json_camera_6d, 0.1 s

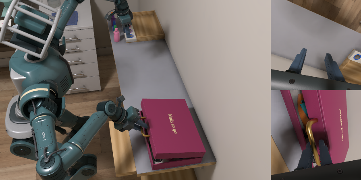R 31 161 1253, 69 42 59, 70 -59 -41, 16. L -45 -302 1533, 14 69 71, -32 -65 69, 44. Base. Camera 1910, -1 -71 -70
{"right": {"position": [0.031, 0.161, 1.253], "rotation": [-0.172, -0.692, 0.701, 0.701, -0.586, -0.407], "gripper": 0.016}, "left": {"position": [-0.045, -0.302, 1.533], "rotation": [-0.937, 0.325, -0.130, -0.321, -0.650, 0.689], "gripper": 0.044}, "base": [0.000, 0.000, 0.000]}

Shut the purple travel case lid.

{"right": {"position": [0.030, 0.163, 1.255], "rotation": [-0.172, -0.692, 0.701, 0.701, -0.586, -0.406], "gripper": 0.016}, "left": {"position": [-0.046, -0.302, 1.533], "rotation": [-0.937, 0.325, -0.130, -0.321, -0.650, 0.689], "gripper": 0.044}, "base": [0.000, 0.000, 0.000]}
